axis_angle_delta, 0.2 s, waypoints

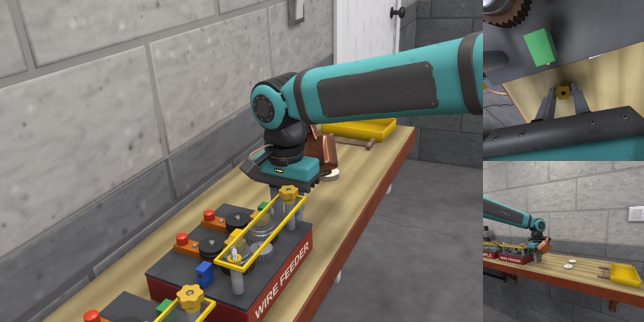R 446 -157 896, 0 0 -100, 99 -15 0, 29. Camera 177 509 1350, 43 -80 -42, -90 -43 -9

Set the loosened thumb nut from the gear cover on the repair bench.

position: 0.0 0.0 -0.1; gripper: 4.0
